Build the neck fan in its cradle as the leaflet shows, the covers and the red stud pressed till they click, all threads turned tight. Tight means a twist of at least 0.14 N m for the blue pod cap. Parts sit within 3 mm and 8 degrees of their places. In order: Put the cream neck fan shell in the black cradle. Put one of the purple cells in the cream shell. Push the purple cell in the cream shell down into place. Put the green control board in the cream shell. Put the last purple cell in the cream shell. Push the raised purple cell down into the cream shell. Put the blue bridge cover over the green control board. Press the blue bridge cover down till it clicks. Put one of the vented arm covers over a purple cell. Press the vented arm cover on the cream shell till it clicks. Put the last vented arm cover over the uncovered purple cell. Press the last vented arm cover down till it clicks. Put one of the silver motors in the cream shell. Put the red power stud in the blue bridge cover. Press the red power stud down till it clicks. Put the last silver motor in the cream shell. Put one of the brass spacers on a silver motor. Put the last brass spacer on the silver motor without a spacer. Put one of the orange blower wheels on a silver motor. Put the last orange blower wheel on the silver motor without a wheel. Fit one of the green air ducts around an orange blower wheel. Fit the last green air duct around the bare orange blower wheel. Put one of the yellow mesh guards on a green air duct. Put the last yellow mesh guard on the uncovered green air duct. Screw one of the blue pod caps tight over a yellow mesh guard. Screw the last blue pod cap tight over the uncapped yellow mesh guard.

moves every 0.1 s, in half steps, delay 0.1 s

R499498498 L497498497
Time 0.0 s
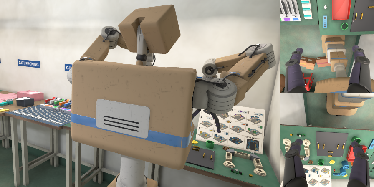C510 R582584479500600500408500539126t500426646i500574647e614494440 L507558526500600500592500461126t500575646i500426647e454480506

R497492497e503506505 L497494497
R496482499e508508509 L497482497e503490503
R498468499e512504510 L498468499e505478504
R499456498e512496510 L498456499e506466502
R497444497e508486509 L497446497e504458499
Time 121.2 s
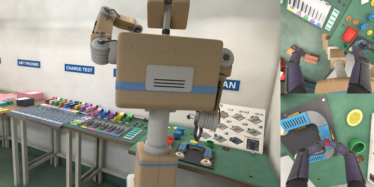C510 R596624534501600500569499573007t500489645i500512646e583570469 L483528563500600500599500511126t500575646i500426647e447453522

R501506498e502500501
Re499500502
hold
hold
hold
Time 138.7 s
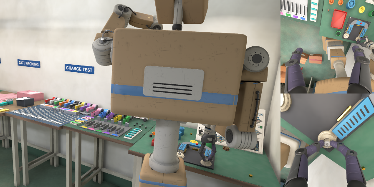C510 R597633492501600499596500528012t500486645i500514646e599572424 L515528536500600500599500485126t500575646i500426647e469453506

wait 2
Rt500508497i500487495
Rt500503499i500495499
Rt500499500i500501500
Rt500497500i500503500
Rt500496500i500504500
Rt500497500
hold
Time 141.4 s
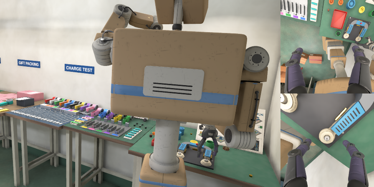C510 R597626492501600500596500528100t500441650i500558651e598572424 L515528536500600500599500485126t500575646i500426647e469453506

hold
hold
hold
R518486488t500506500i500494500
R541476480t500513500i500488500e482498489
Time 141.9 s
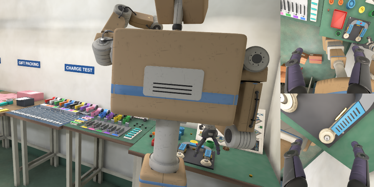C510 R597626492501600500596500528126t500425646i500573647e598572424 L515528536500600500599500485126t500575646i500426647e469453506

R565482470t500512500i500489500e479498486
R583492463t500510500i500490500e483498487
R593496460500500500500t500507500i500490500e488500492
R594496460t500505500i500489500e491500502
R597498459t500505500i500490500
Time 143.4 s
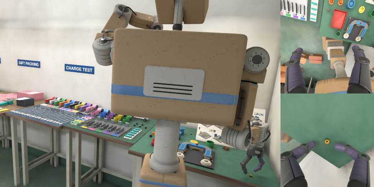C510 R648637470500600499596500528042t500465635i500524631e596572427 L515528536500600500599500485126t500575646i500426647e469453506

Rt500505499
Rt500505500
Rt500506500
R498500499t500505499i500498499
R499512498t500503500i500500499
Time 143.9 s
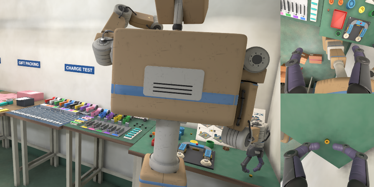C510 R648637470500600500596500528027t500476630i500520631e596572426 L515528536500600500599500485126t500575646i500426647e469453506

R501524496t500500499i500497499
R501528496t500501500i500501500
R499522498i500501501
R498512499
hold
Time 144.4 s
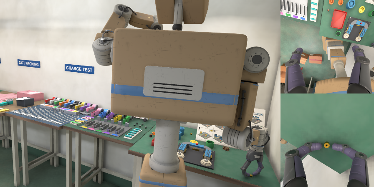C510 R648643470500600500596500528024t500479630i500519630e597572426 L515528536500600500599500485126t500575646i500426647e469453506

hold
Rt500506501i500496501
Rt500510500
Rt500504500i500495500
Rt500502500i500495500
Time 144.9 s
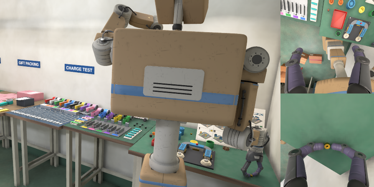C510 R648643470500600500596500528014t500486630i500517631e597572426 L515528536500600500599500485126t500575646i500426647e469453506

Rt500501500i500498500
Rt500497500i500499500
Rt500499499i500497498
Rt500501499i500495498
Ri500495498
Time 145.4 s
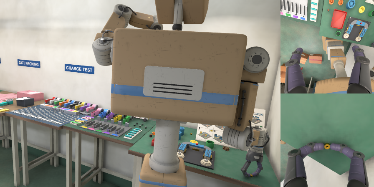C510 R648643470500600500596500528012t500485629i500514630e597572426 L515528536500600500599500485126t500575646i500426647e469453506

Rt500503499
Ri500497499
R499498498t500501500i500498500
hold
hold
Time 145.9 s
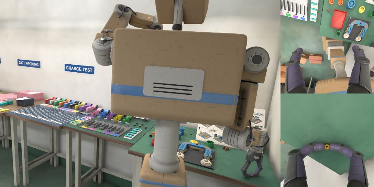C510 R648643470500600500596500528010t500486629i500513630e597572426 L515528536500600500599500485126t500575646i500426647e469453506

hold
R499486498t500502500i500497499
R498472499
R493456502t500502499
R484444506
R461438514
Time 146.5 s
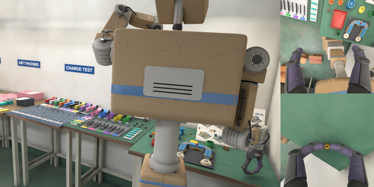C510 R648638470500600500596500528010t500486630i500513630e596572426 L515528536500600500599500485126t500575646i500426647e469453506

R435438523
R416454532
R406472538t500503499i500496499
R402486539i500496498
R402494539i500495498
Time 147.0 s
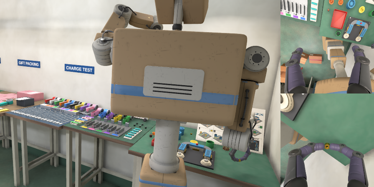C510 R631626478501600500596499528010t500486630i500513630e593572421 L515528536500600500599500485126t500575646i500426647e469453506

R400498538t500503498
R399500540
R406502538
R418508533
R444518522
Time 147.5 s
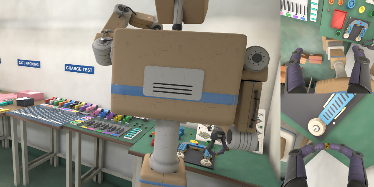C510 R605626488501600499596499528009t500486629i500512630e598572421 L515528536500600500599500485126t500575646i500426647e469453506

R470524510
R486516504t500502499
Ri500496498
Ri500497499
R499498498
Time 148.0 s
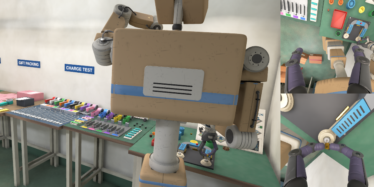C510 R597630492500600499596500528010t500486629i500512630e599572424 L515528536500600500599500485126t500575646i500426647e469453506

hold
R499502498
R499506496
R501512496
R501518498
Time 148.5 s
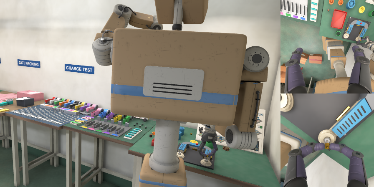C510 R597631492500600500596500528010t500486629i500513631e599572424 L515528536500600500599500485126t500575646i500426647e469453506

R500520500
R499518498
R499510498
hold
hold
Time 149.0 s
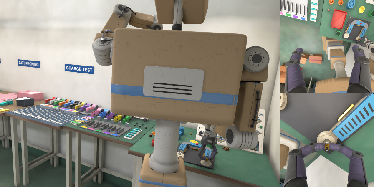C510 R597636492500600500596500528009t500487629i500512630e599572424 L515528536500600500599500485126t500575646i500426647e469453506

Rt500501500i500498499
Rt500500501i500499500
Rt500498500i500502500
Rt500495500i500505500
hold
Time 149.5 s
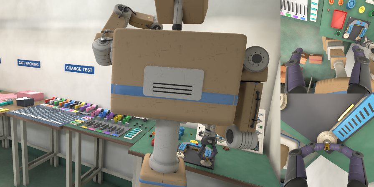C510 R597636492500600500596500528010t500486629i500512630e599572424 L515528536500600500599500485126t500575646i500426647e469453506

Ri500504500
hold
hold
R498486499t500498501i500503501
R498466499
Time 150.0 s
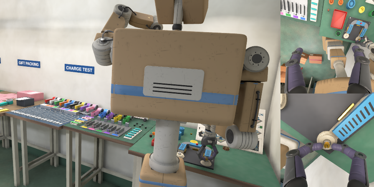C510 R597636492500600500596500528019t500482629i500518630e599572424 L515528536500600500599500485126t500575646i500426647e469453506

R513448499498494499500i500502500
R535434502496486499500t500499500i500501500
R561442505496480499500e488500528
R585464508494478498500e496500536
R591490507495478496500e512500539
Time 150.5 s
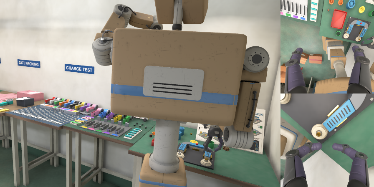C510 R607622492501600498592500539024t500480630i500520631e597572426 L515528536500600500599500485126t500575646i500426647e469453506

R581506506495480496500
R555510503497488497500
R525504501
R504498499501498498500
R499496498
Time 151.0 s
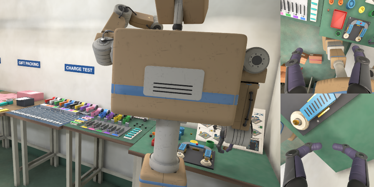C510 R622624494502600495587501549024t500480630i500520631e600572432 L515528536500600500599500485126t500575646i500426647e469453506

hold
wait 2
B500500501
B504501507
B511503520
B518505535
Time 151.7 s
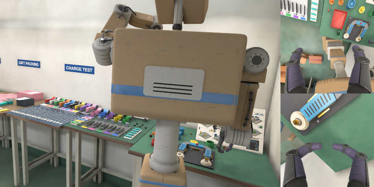C510 R622624495503600495586500550024t500480630i500520631e600572433 L514528536500600500599500485126t500575646i500426647e468453506

B525507548
B531509558
B534511566
B537512572
R497496495 B539512574
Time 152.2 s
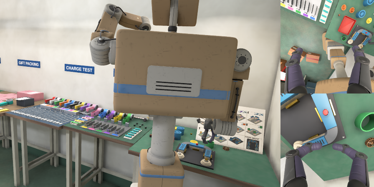C510 R606624525504600495576500565024t500480630i500520631e596572461 L493529546500600500600500504126t500575646i500426647e453453508

B538512573
B535512569
B532510561
B527508551
B520506539
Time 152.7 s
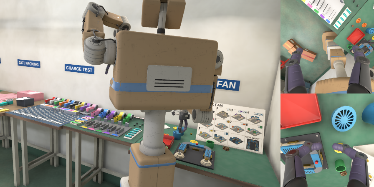C510 R576624562505600496556500583024t500480630i500520631e583572496 L461528553500600500596500529126t500575646i500426647e432452505

B513504525
B506501511
hold
hold
hold
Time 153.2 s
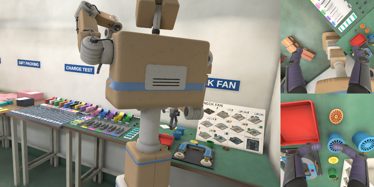C510 R564624571505600497549500587024t500480630i500520631e577572507 L450528553500600500593500537126t500575646i500426647e426452503

hold
hold
hold
hold
hold
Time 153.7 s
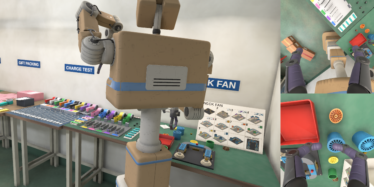C510 R564624571505600497549500587024t500480630i500520631e577572507 L451529553500600500593500537126t500575646i500426647e426453504

R521486512501494498500
R546476530499486498500
R567480548497480495500
R583492559498476493500
R592496564498474493500
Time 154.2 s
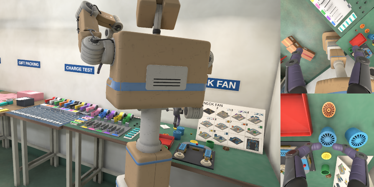C510 R573621577507600497542500591024t500480630i500520631e578571513 L451528553500600500593500537126t500575646i500426647e426453504

R595498562500474494500
R591506561500474494500
R589520559500474494500
R573542550500476492500
R556560537502478492500
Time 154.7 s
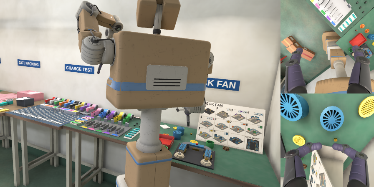C510 R598624594513599497519501598024t500480630i500520631e587567529 L451528553500600500593500537126t500575646i500426647e426453504

R532558519502484494500
R511546505501490496500
R501524498
R501506496502498501500
R499498496
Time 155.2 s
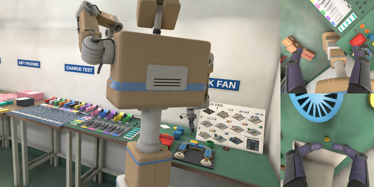C510 R606637600518598498506501600024t500480630i500520631e594563535 L451528553500600500593500537126t500575646i500426647e426453504

hold
R499500498
R497512497
R497524495
R497526495
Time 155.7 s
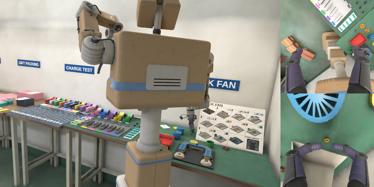C510 R606638600517599499506500600024t500480630i500520631e594563535 L451528553500600500593500537126t500575646i500426647e426453504

R499522498
hold
R499500498
Rt500505501i500496501
hold
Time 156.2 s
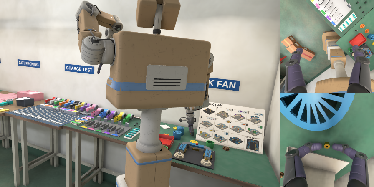C510 R606643600517599499506500600023t500480629i500519630e594562537 L451528553500600500593500537126t500575646i500426647e426453504

Ri500496501
Rt500503500i500496500
Ri500496500
Rt500502500i500496500
Rt500498500i500500501
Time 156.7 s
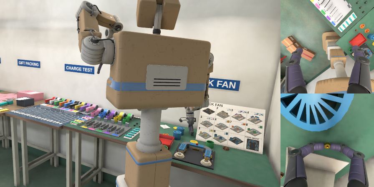C510 R606643600517599499506500600012t500485629i500514630e594562537 L451528553500600500593500537126t500575646i500426647e426453504

Rt500500499i500498499
Rt500501499i500497498
Rt500503500i500496499
hold
Rt500502500
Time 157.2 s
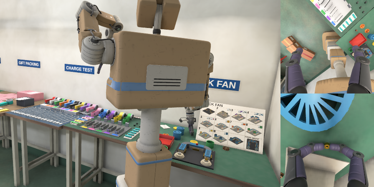C510 R606643600517599499506500600010t500486629i500512629e594562537 L451528553500600500593500537126t500575646i500426647e426453504

Ri500496499
R499496496
R501486496
R499470496
R499448498t500503499i500496498
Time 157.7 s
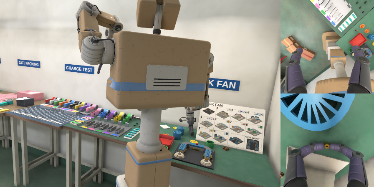C510 R606643600517599499506500600010t500486629i500512630e594562536 L451528553500600500593500537126t500575646i500426647e426453504

R497430497500498500500
R500412494500490500500
R504396487500478500500
R511398468499466502500
R523404448499458502500
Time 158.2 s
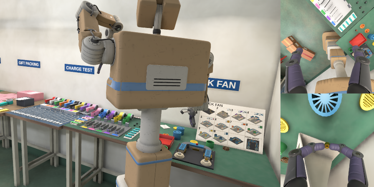C510 R606624599517599501498499600009t500486629i500512630e592565531 L451528553500600500593500537126t500575646i500426647e426453504

R533426428498454499500
R540450411498454499500
R545472400498454499500
R547486395499454498500e443508467
R546496397499454498500
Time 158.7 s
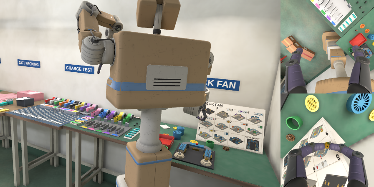C510 R615607580513599508459498591009t500486629i500512630e578570521 L451528553500600500593500537126t500575646i500426647e426453504

R543506400499454498500
R537534415499460496500
R526562439499470496500
R514572466499482498500
R506568485
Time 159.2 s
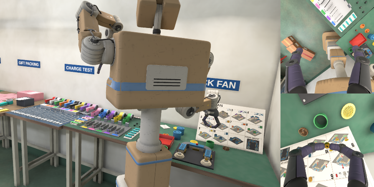C510 R625614558512598513429499570009t500486629i500512630e567570514 L451528553500600500593500537126t500575646i500426647e426453504

R500540494
R499514496
hold
R498496499
B500501499
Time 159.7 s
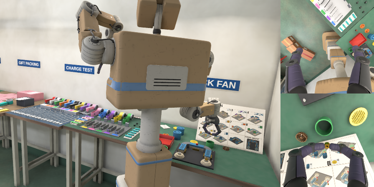C510 R626624556512599512427500568009t500486629i500512630e571572506 L451528553500600500593500537126t500575646i500426647e426453504

B501504492
B504512479
B507520464
B509528451
B511534440
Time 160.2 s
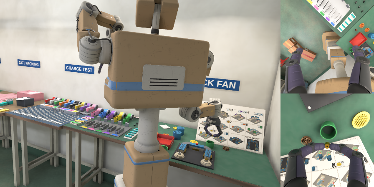C510 R626624549512599512431500572009t500486629i500512630e568572502 L451528556500600500595500532126t500575646i500426647e423453509

B513539431
B514540429
B514541427
B514540429
B512536436
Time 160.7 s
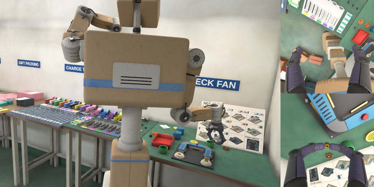C510 R621624523515598509448500586009t500486629i500512630e553572488 L451528568500600500599500510126t500575646i500426647e414453530

B511531444
B508524457
B505517471
B502508487
B502507496
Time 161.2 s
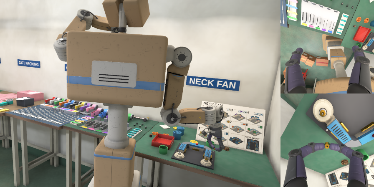C510 R611624500517598506467500595009t500486629i500512630e539572481 L454529579500600500599500489126t500575646i500426647e410453547

B502516499
B504531498
B506543497
B508553497
B509559496
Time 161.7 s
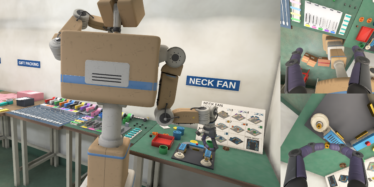C510 R600624501516599506469500595009t500486629i500512630e526572483 L445528582499600500599501487126t500575646i500426647e398453552

B509562496
B508559496
B507552496
B506542497
B505530498
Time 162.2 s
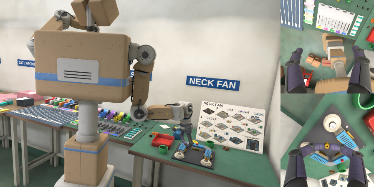C510 R569624507517598505470500595009t500486629i500512630e497572491 L415529591500600500599500486126t500575646i500426647e371453560

B503516499
hold
hold
hold
hold
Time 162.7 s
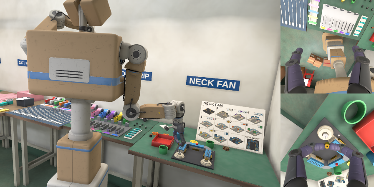C510 R562624509517598505470500596009t500486629i500512630e490572493 L408528594500600500599500486126t500575646i500426647e363453563

hold
hold
hold
hold
R504510493
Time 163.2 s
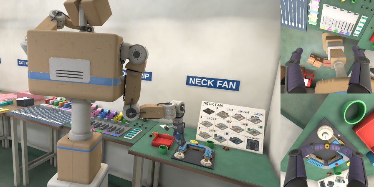C510 R562624509517598505470500596009t500486629i500512630e489572493 L408528594500600500599500486126t500575646i500426647e363453563

R510520488500502500500
R507524490
R502522494
R497514497
hold
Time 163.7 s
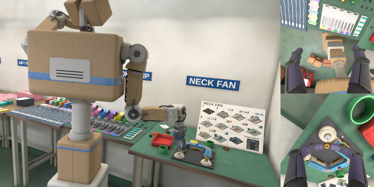C510 R564629508516599505471500596009t500486629i500512630e492572487 L409528593500600500599500486126t500575646i500426647e363453563

hold
hold
R498500499
R499504502
R499512502 L497498497
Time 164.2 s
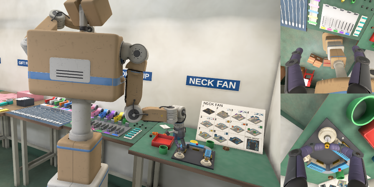C510 R564630508516599505471500596009t500486629i500512630e492572486 L409528594500600500599500486126t500575646i500426647e363453563

R498518499
R499518498
R499516498
R498508499
hold
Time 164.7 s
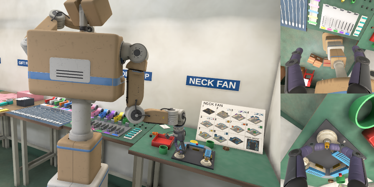C510 R564636508516599505471500596009t500486629i500512630e494572481 L409528594500600500599500486126t500575646i500426647e363453563

R497498497
Rt500502499i500497499
hold
Rt500501500i500498500
Ri500499500
Rt500499500i500501500
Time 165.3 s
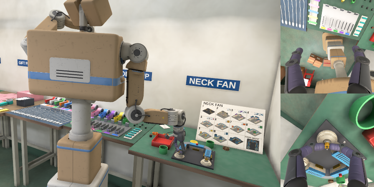C510 R564636508516599505471500596009t500486629i500512630e494572480 L409528594500600500599500486126t500575646i500426647e363453563

Rt500497500i500503500
Rt500496500i500504500
hold
Ri500503500
hold
R498494499
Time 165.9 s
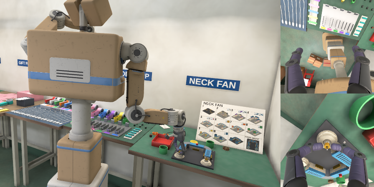C510 R564636508516599505471500596018t500482630i500517630e494572480 L409528594500600500599500486126t500575646i500426647e363453563

R498480499
R500464500
R500452500
R498450499
R497464497
